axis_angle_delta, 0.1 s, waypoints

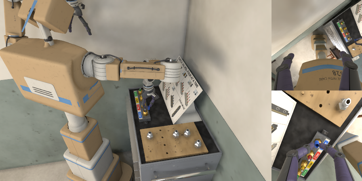R 241 -404 119, 0 0 -100, -87 50 0, 11, tips 0 -14 146, 0 14 146. L 296 61 534, 0 0 -100, 0 -100 0, 126, tips 0 75 146, 0 -74 147. Base. Camera -552 -729 941, 69 36 -63, 42 -91 -6

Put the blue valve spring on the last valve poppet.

right position: 1.2 3.0 -0.9; rotation: 0.98 -0.04 -0.18 0.3; gripper: 0.0; thumb: 0.0 0.3 -0.1; index: 0.0 -0.5 -0.2
left position: -0.1 0.0 0.0; rotation: -0.68 -0.72 -0.15 0.1
base: 0.0 0.0 0.1
